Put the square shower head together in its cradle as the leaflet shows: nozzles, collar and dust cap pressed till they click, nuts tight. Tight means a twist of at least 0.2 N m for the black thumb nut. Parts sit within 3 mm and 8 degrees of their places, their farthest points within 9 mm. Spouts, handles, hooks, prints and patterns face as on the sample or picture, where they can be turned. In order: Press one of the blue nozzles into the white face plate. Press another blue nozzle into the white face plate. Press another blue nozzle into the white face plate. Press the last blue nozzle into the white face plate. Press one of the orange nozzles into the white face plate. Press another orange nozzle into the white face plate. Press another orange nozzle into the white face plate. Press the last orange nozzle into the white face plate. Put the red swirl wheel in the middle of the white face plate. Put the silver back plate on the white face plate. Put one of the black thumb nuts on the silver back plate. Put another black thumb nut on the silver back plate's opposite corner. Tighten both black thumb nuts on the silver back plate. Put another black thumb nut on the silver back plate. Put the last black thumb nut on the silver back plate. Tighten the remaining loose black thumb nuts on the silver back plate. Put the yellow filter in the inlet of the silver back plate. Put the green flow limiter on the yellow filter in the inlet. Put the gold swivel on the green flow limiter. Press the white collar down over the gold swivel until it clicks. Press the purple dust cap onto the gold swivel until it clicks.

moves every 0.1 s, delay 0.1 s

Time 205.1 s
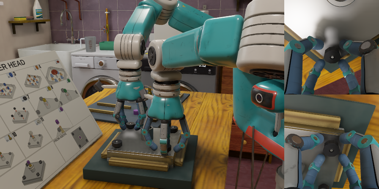C516 R490579448500600500570500572037t500475623i525500624m500525623r475500623e514499512 L513579413500600500509500600036t500525623i525500623m500475623r475500623e543510348

R500499500500447500500 L500499500501447500500
R500498500500447500500e497508503 L501499500500447500500
R501498500500446500500 L501498501500447501500
R501499500500446500500 L501498501500447501500e503487506
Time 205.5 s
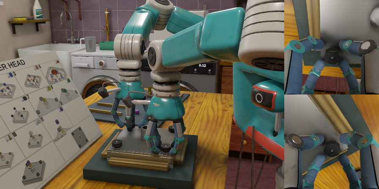C516 R490579448500600500499500600037t500475623i525500624m500525623r475500623e512504514 L513579413500600500436500577036t500525623i525500623m500475623r475500623e544508349

R501499501500447500500 L501499500501447500500
R501498500500447501500 L501498500501447500500
R501498500500447501500 L501499500500447500500
R501499500501447500500e498506501 L501498500500446500500
